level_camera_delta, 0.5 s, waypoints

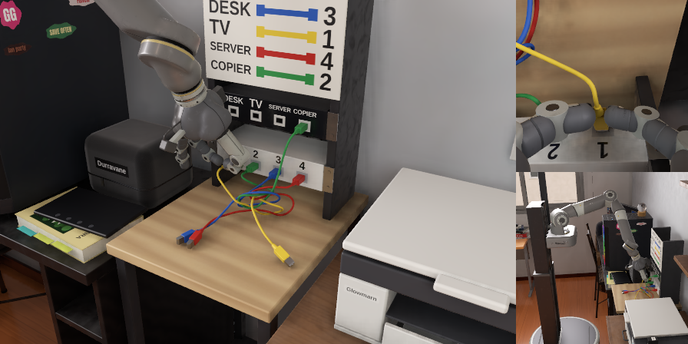R -67 414 891, 28 90 33, -75 -1 66, 7, tips 0 -18 158, 30 95 177, 0 12 161, -30 95 177. Camera 495, 0 44 90, 100 0 0

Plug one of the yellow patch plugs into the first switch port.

R511499512500501500493t500513492i500500500m500479486r500499500
